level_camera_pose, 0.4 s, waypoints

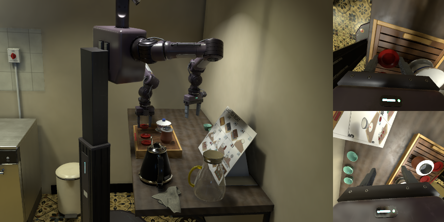R 181 588 1761, 0 100 0, -79 0 -61, 74. L -98 706 1859, 0 100 0, 95 0 30, 59. Base. Camera 1640, 2 31 95, 100 -6 0
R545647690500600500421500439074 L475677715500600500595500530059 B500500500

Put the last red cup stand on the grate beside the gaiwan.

R545647690501600500421500439074 L476677715500600499595500530049
